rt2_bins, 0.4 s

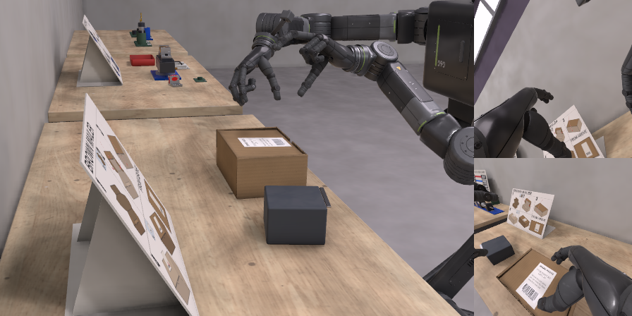R 592 10 191, -15 54 -83, 96 26 0, 80, tips 15 1 125, 23 96 125, 6 96 125, -10 40 66, -22 39 60. L 567 156 283, 84 22 -49, -50 -1 -86, 96, tips 15 12 123, 23 -105 124, 6 -106 126, -10 -40 66, -21 -39 59. Base. Camera 979 1391 495, -22 -93 -31, -97 23 1

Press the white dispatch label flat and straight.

0 144 151 101 128 128 128 80 128 133 128 128 122 128 128 123 128 128 128 128 128 128 128 128 128 128 128 128 128 0 128 128 128 128 128 128 128 128 128 128 128 128 128 128 128 128 128 128
